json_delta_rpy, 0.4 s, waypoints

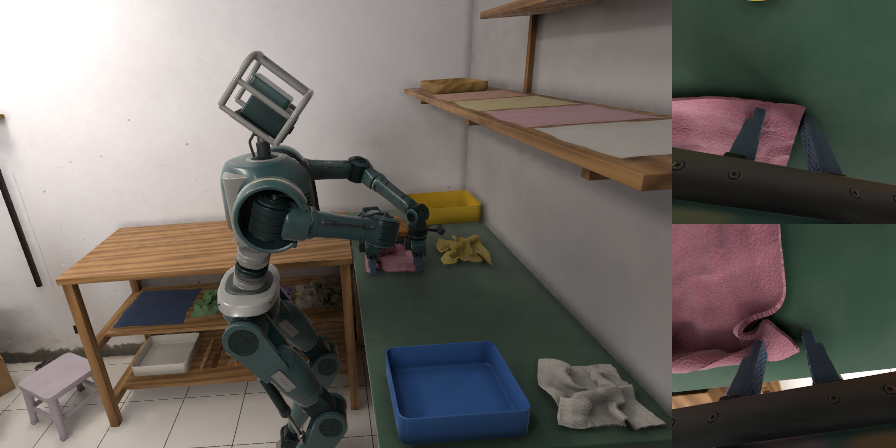R 338 179 18, 0 8 -100, -4 -100 -8, 40. L 498 164 14, 1 7 -100, -13 -99 -7, 40. Base. Camera 155 -1166 723, 5 93 -36, 99 -8 -7

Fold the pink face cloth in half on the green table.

{"right": {"position": {"x": 0.9, "y": -0.2, "z": -3.6}, "rotation": {"roll": -0.2, "pitch": 0.0, "yaw": -0.1}, "grip": 0.32}, "left": {"position": {"x": 0.0, "y": 0.0, "z": -3.4}, "grip": 0.31}, "base": {"forward": 0.1, "left": 0.0, "turn_left": 0.0}}
